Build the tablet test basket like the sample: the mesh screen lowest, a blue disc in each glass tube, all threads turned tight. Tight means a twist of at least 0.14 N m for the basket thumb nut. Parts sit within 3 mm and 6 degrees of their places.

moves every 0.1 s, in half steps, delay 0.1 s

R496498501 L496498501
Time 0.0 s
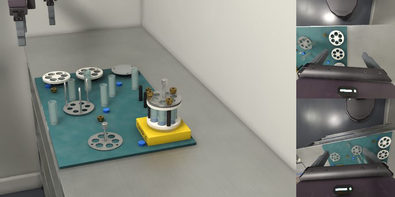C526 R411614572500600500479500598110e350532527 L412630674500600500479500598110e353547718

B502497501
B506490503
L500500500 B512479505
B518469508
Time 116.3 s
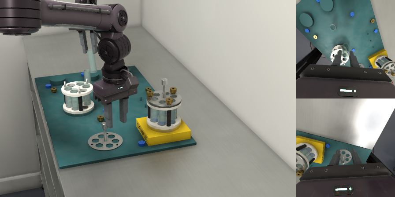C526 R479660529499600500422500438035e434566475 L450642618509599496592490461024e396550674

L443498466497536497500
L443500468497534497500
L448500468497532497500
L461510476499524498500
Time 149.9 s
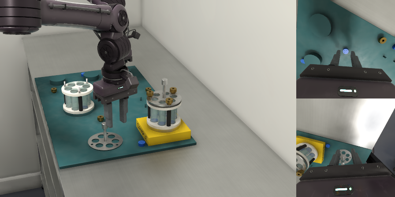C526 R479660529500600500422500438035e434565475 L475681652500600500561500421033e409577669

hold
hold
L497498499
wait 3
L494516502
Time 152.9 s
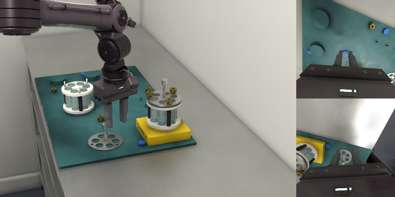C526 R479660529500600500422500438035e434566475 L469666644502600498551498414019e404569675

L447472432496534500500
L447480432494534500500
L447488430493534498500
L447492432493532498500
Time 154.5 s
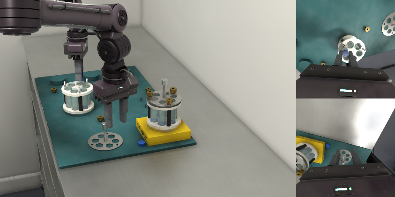C526 R479660529500600500422500438035e434566475 L444662609500599488496488401019e403565674

L499510503
L497506503e503500497
L497502503502500499500e504494492
L497500503504500499500
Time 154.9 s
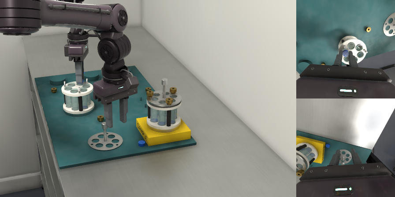C526 R479660529500600500422500438035e434565475 L444665610500599488496488401019e404566674

L496502501515500499500
L496502501521500499500
L498500501516500498500
L498500501506500500500
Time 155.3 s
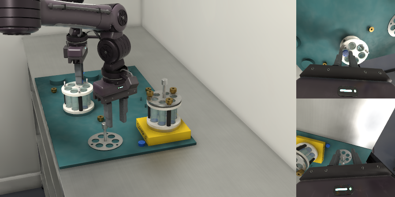C526 R479660529500600500422500438035e434566475 L444665610500600497496497400019e407564668

hold
hold
hold
hold
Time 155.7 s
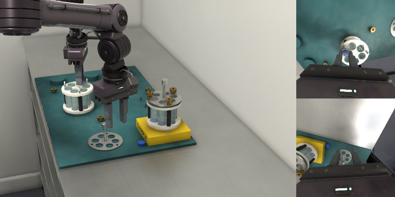C526 R479660529500600500422500438035e434566475 L444665610500600500496500400019e407564667

L497498499500500500510
hold
hold
hold
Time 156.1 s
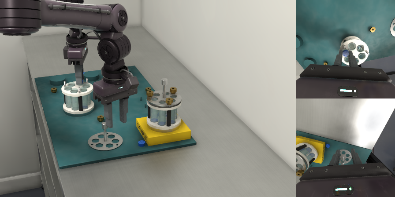C526 R479660528500600500422500438035e434566475 L444665610500600500496500400019e408564666

hold
hold
L499490503
L503476501
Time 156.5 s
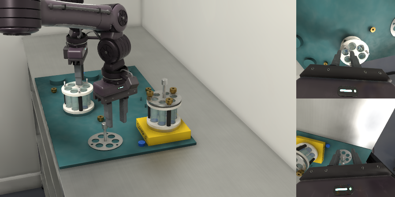C526 R479660529500600500422500438035e434566475 L444665610500600500496500400029e407563667

L523470504499502496504
L555476512499504492500
L583486516500506489500
L596496518500508489500
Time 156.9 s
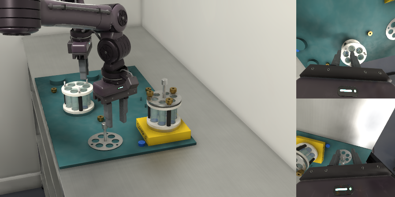C526 R479660529500600500422500438035e434566475 L453660611504600499494500400032e408561665

L598502517498508490500
L598504517498508488500e521512465
L597508520499508485500e522512460
L596512518499508485500e523526459
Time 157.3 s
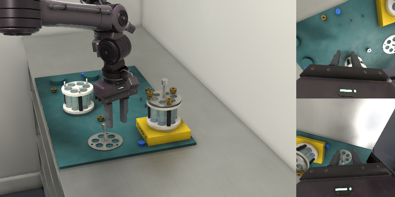C526 R480660529500600500422500438035e434565475 L473660615511599498489500401033e411563660

L595520516498508488500e525540457
L594528517498508488500e526548450
L587536515498506488500e525556446
L575548513498506488500e522570443
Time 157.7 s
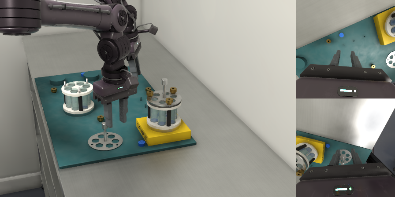C526 R479660529500600500422500438035e434565475 L497666619520598496482500402033e417573648

L555554510498504490500e515578450
L533554507500502494500
L512544504
L501528502
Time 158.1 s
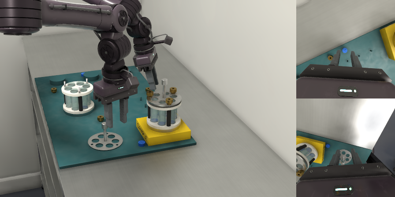C526 R479660529500600500422500438035e434565475 L508677621525597495479500402033e420586639

L496514501499500498500
L494506502
hold
hold
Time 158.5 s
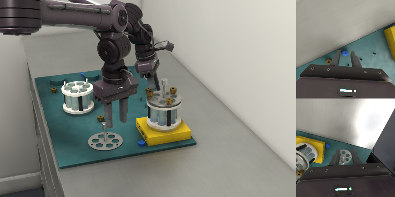C526 R479660529500600500422500438035e434565475 L509681621525597494479500402033e420588638

hold
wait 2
L491498503
hold
hold
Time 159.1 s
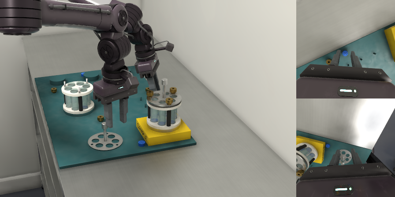C526 R479660529500600500422500438035e434565475 L509681621525597495479500402033e419588639

hold
hold
L494514500
L492528501
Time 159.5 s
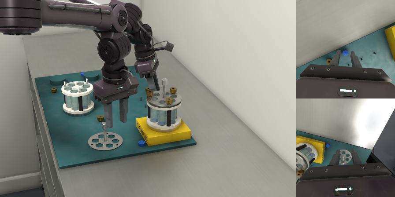C526 R479660529500600500422500438035e434565475 L508682621525597495479500402033e419588638

L494524502
L494510502
hold
hold
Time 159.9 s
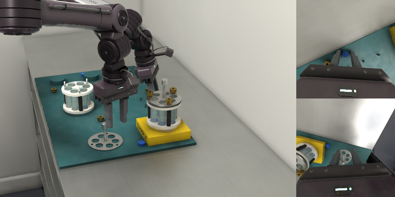C526 R479660529500600500422500438035e434565475 L508686621525597495479500402033e419591637

L494498502
L494500502500500500478
hold
hold
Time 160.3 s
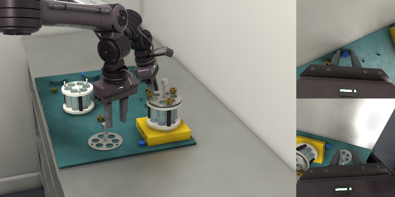C526 R479660529500600500422500438035e434565475 L509686621525597495479500402033e419591637

hold
L492496503
hold
L492494503
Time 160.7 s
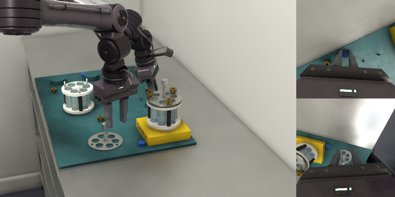C526 R479660529500600500422500438035e434565475 L508686621525597495479500402019e419591637

L492482501
L492464501e500486506
L482440498e497462527
L465424492502500499500e494446547
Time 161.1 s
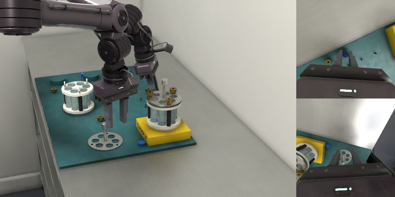C526 R480660529499600500422500438035e434565475 L507678620525597495479500402019e419585642

L443422485e487438556
L425432476503500501500
L414446470504500500500
L409462467504500500500
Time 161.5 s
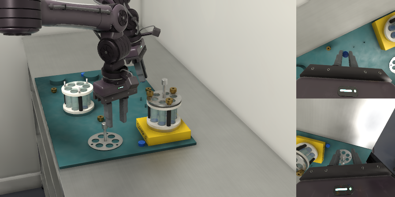C526 R479660529500600500422500438035e434566475 L496665616526596497479502402019e416574653

L407472466504500500500e483466528
L404478465504500500500e485468518
L404486465504500500500e489476510
L402492466504500500500
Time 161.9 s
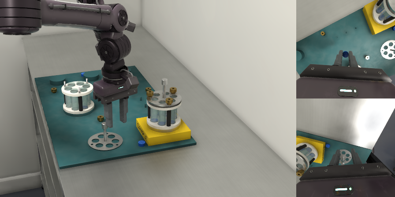C526 R479660529500600500422500438035e434565475 L475659608527596500479506402019e411566661

L402494466504500500500
L404494465506500500500
L407496466
L414500468504500499500
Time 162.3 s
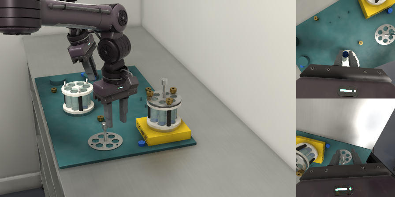C526 R479660529500600500422500438035e434565475 L455657600528596504479510403019e410563661

L432508476
L451514484503500501500e509500478
L474518493
L491518499
